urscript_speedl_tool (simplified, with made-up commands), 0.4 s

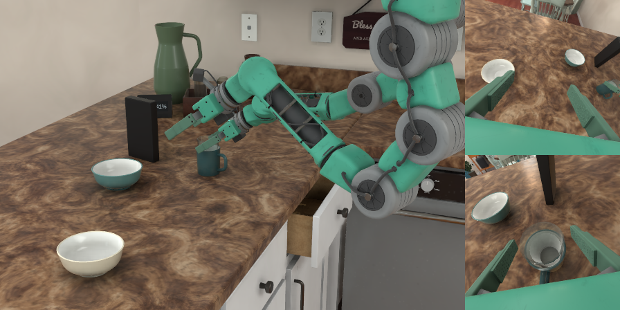R -88 697 2028, -78 57 27, 33 0 94, 104. L -119 480 1519, -71 60 37, 46 0 89, 104. Base. Camera 798, 0 34 94, 100 1 0

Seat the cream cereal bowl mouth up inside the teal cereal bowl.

right: speedl(in_tool([0.013, 0.000, -0.053, 0.00, 0.00, 0.00]), a=5)
right: rq_move(99)
left: speedl(in_tool([0.000, 0.000, 0.000, 0.00, 0.00, 0.00]), a=5)
left: rq_move(0)
set_base([0.000, 0.000, 0.000])
